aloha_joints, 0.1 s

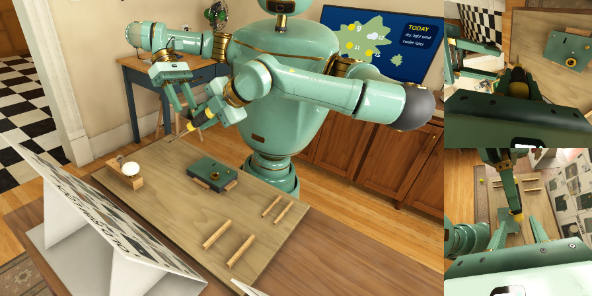R joints 111 47 -84 113 -88 66 -46, 474 -57 239, 14 68 -72, 98 0 19, 46. L joints 112 39 -89 111 122 -57 83, 476 4 221, 13 -70 -70, 10 71 -70, 29. Torso joints 233. Base. Camera 938 426 551, -66 -50 -56, -62 78 4
[1.951, 0.683, -1.556, 1.944, 2.121, -0.987, 1.442, 0.27, 1.944, 0.816, -1.468, 1.978, -1.538, 1.152, -0.809, 0.42, 0.233, 0.000, 0.000, 0.000]

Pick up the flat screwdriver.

[1.968, 0.678, -1.571, 1.940, 2.136, -0.993, 1.456, 0.00, 1.943, 0.816, -1.468, 1.978, -1.538, 1.152, -0.809, 0.42, 0.234, 0.000, 0.000, 0.000]
